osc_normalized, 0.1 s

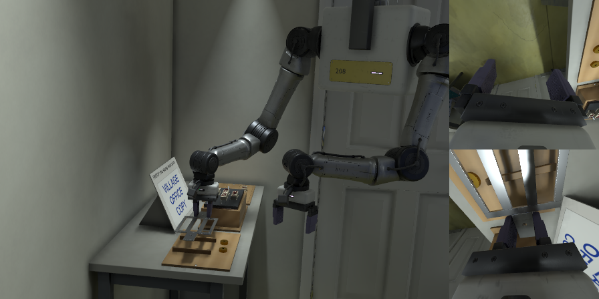R 410 -371 75, 0 0 -100, 50 -87 0, 32. L 449 -1 139, 0 0 -100, 0 -100 0, 94. Base. Camera 1644 666 612, -78 -60 -19, -62 79 3

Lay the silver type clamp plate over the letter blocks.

[-0.144, -0.059, 0.064, 0.000, 0.000, 0.000, 1.00, 0.000, 0.000, 0.000, 0.000, 0.000, 0.000, -1.00, 0.000, 0.000, 0.000]
